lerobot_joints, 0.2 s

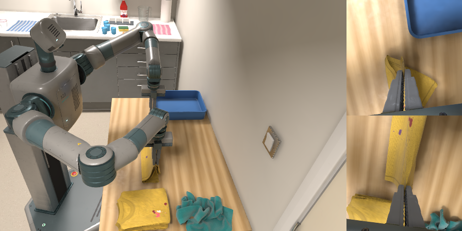R joints 99 32 -99 107 -84 84 -32, 572 -123 912, 0 0 -100, 96 29 0, 3. L joints 117 51 -119 129 -82 74 -1, 470 254 911, -1 0 -100, 96 28 -1, 4. Torso joints 631. Base. Camera 704 -914 1798, -7 79 -61, 98 16 8
{"right_j1.pos": 99.4, "right_j2.pos": 31.8, "right_j3.pos": -98.8, "right_j4.pos": 107.3, "right_j5.pos": -83.5, "right_j6.pos": 84.0, "right_j7.pos": -32.2, "right_grip.pos": 3, "left_j1.pos": 116.6, "left_j2.pos": 50.6, "left_j3.pos": -119.4, "left_j4.pos": 128.7, "left_j5.pos": -81.6, "left_j6.pos": 73.7, "left_j7.pos": -1.4, "left_grip.pos": 3, "t1.pos": 631.1, "forward.pos": 0.0, "left.pos": 0.0, "turn_left.pos": 0.0}

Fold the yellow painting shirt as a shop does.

{"right_j1.pos": 97.8, "right_j2.pos": 30.2, "right_j3.pos": -99.5, "right_j4.pos": 103.8, "right_j5.pos": -85.1, "right_j6.pos": 82.9, "right_j7.pos": -34.0, "right_grip.pos": 0, "left_j1.pos": 114.6, "left_j2.pos": 50.1, "left_j3.pos": -120.5, "left_j4.pos": 125.4, "left_j5.pos": -83.4, "left_j6.pos": 72.4, "left_j7.pos": -3.9, "left_grip.pos": 2, "t1.pos": 631.5, "forward.pos": 0.0, "left.pos": 0.0, "turn_left.pos": 0.0}
